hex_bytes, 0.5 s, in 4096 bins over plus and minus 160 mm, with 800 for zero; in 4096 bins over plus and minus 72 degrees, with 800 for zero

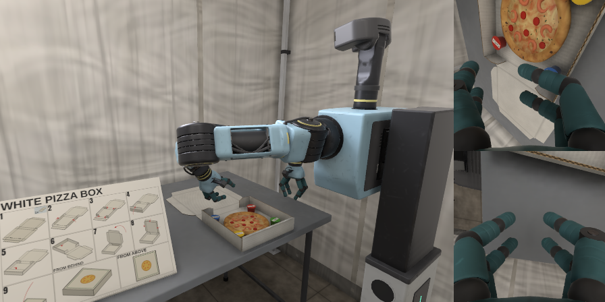R 291 445 1079, -1 100 0, -75 0 67, 32, tips 19 -24 131, 19 24 131, -19 24 131, -19 -23 131. L -23 408 959, 39 80 45, -54 59 -60, 45, tips 18 -5 124, 19 -67 130, -19 -69 129, -19 -4 121. Base. Camera 548, 0 23 97, 100 -1 0

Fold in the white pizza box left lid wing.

800800800800800800B748008008008008008008008008008008008007FE7FC8028008008008ED8008008008007D97F9800800800800800800800800800
